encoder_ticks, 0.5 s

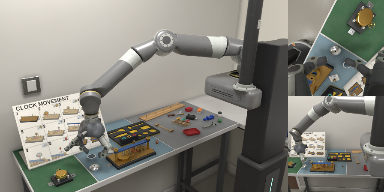R joints -59 77 23 54 -46 63 33, 315 674 942, 2 1 -100, 85 53 2, 50, tips 0 -38 160, 30 124 158, 0 36 162, -30 123 159. Torso joints 982. Camera -691 1082 1599, 78 -53 -34, -56 -83 0
1373,2921,2306,2658,1529,2759,2429,50,0,-38,160,30,124,158,0,36,162,-30,123,159,982

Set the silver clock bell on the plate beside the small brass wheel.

1364,2965,2299,2622,1531,2745,2432,51,0,-38,160,30,125,157,0,36,162,-30,126,156,982
